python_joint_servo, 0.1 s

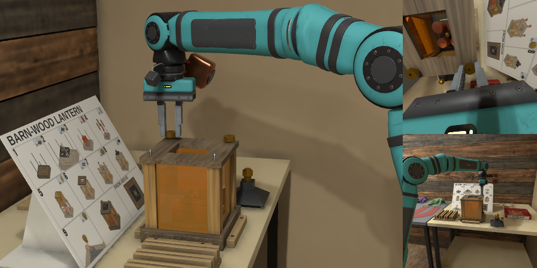R joints 22 14 77 0 88 52, 751 -279 207, 0 0 -100, 96 28 0, 23. Camera 160 847 518, 40 -88 -24, -91 -41 -2
arm.servo_j([0.384, 0.250, 1.349, 0.000, 1.535, 0.908])
arm.gripper.move(0.023)

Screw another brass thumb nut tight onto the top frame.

arm.servo_j([0.384, 0.250, 1.349, -0.001, 1.537, 1.536])
arm.gripper.move(0.013)
